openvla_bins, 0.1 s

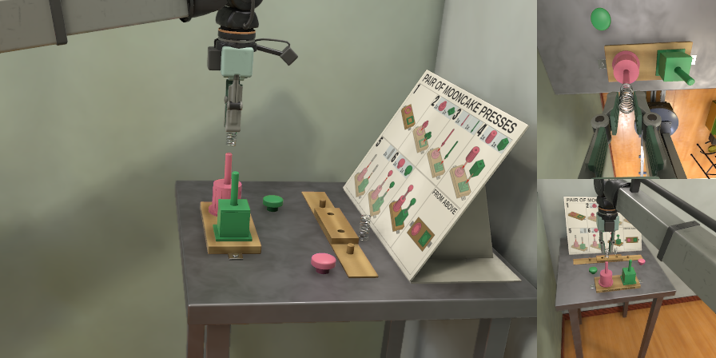R -63 -102 1248, -7 94 33, 15 34 -93, 17. Camera 512, 7 -94 -33

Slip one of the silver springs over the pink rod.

128 128 128 128 128 128 0
